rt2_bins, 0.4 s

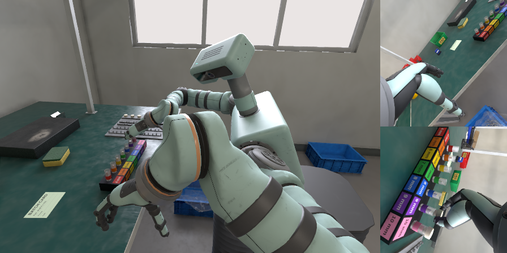R 604 -30 84, 65 -43 -63, 54 84 -1, 8, tips 13 25 104, 13 52 105, 6 38 53. L 355 434 194, 0 0 -100, -100 0 0, 81, tips 13 10 103, 18 -89 104, 3 -90 105. Base. Camera 224 648 494, 17 -88 -44, -98 -19 1

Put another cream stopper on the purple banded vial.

0 128 128 124 129 128 128 255 128 128 128 128 128 128 128 128 128 128 128 128 128 128 128 0 128 128 128 128 128 128 128 128 128 128 128 128
